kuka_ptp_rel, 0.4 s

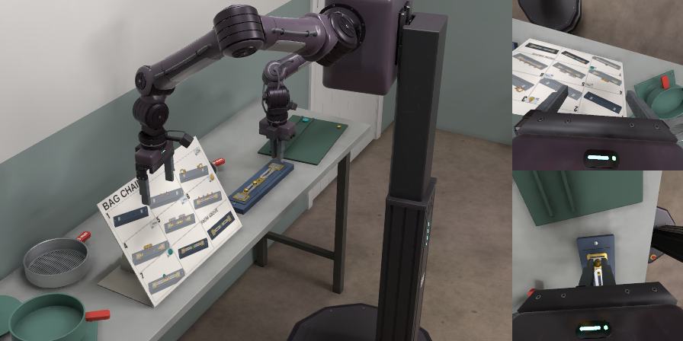R joints 30 41 -67 91 -65 -41 40, 361 -179 63, -1 0 -100, -99 16 1, 13. L joints -44 119 12 97 -53 17 117, 434 463 288, 0 0 -100, 0 100 0, 110. Torso joints 915. Base. Camera -409 1855 1259, 33 -80 -50, -93 -38 -2

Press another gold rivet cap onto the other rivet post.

R: PTP_REL {A1 2.25, A2 -11.28, A3 -1.20, A4 -6.34, A5 -2.68, A6 -4.41, A7 3.82}
R: GRIP(0.0)
L: PTP_REL {A1 0.14, A2 -0.03, A3 -0.02, A4 0.18, A5 -0.08, A6 -0.10, A7 0.08}
